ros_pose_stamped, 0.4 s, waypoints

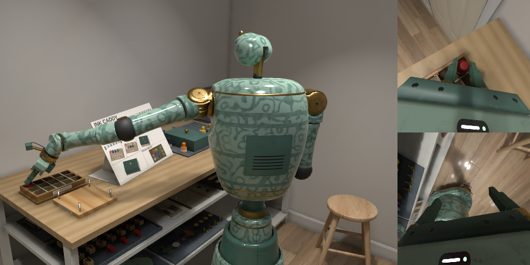R 351 -216 691, 0 0 -100, 0 -100 0, 110. L 47 932 904, 2 65 -76, 100 -1 2, 27. Base. Camera -1351 418 1573, 94 -12 -32, -12 -99 2
right_pose: {position: {x: 0.3506, y: -0.2156, z: 0.6910}, orientation: {x: 1.000, y: 0.000, z: -0.002, w: 0.001}}
right_gripper: {position: 0.1100}
left_pose: {position: {x: 0.0472, y: 0.9317, z: 0.9039}, orientation: {x: -0.663, y: -0.664, z: -0.253, w: 0.236}}
left_gripper: {position: 0.0270}
base: {forward: 0.0000, left: 0.0000, turn_left: 0.000}

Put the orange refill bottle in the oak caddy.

right_pose: {position: {x: 0.3505, y: -0.2155, z: 0.6910}, orientation: {x: 1.000, y: 0.000, z: -0.002, w: 0.000}}
left_pose: {position: {x: 0.0569, y: 0.9266, z: 0.9487}, orientation: {x: -0.664, y: -0.667, z: -0.244, w: 0.231}}
left_gripper: {position: 0.0360}
